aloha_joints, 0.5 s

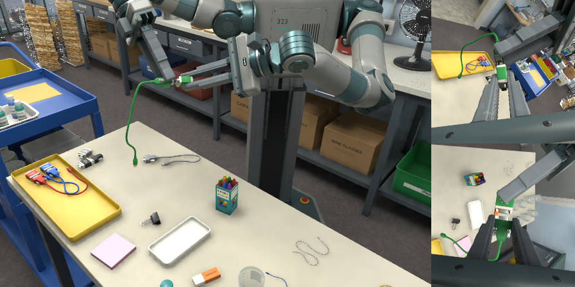R joints -10 111 21 108 -53 53 -101, 579 -411 367, 49 44 -75, 67 35 65, 30. L joints 73 -12 -49 70 -84 65 15, 565 -363 352, -24 -91 -35, -67 -10 74, 15. Torso joints 742. Camera 1348 -316 680, -84 2 -54, 3 100 0
[1.283, -0.203, -0.853, 1.220, -1.462, 1.140, 0.255, 0.12, -0.182, 1.945, 0.373, 1.888, -0.921, 0.932, -1.762, 0.23, 0.742]

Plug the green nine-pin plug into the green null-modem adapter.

[1.283, -0.203, -0.853, 1.219, -1.462, 1.140, 0.255, 0.00, -0.181, 1.945, 0.373, 1.888, -0.922, 0.932, -1.762, 0.01, 0.742]
